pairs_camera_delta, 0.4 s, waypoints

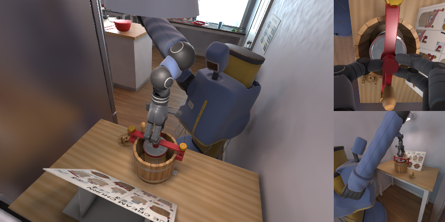R -42 105 654, -10 79 60, -33 54 -77, 20, tips 0 -23 158, 15 20 161, -15 20 160. Base. Camera 738, 8 -76 -65

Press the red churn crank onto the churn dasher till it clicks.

position x=-1 y=+8 z=+7 rotation rx=+0.1 ry=+0.0 rz=+0.0 grip=-15 thumb thumb_x=+0 thumb_y=+23 thumb_z=-13 index index_x=+0 index_y=-20 index_z=-11 middle middle_x=+0 middle_y=-19 middle_z=-11 | base forward=+0 left=+0 turn_left=+0.0
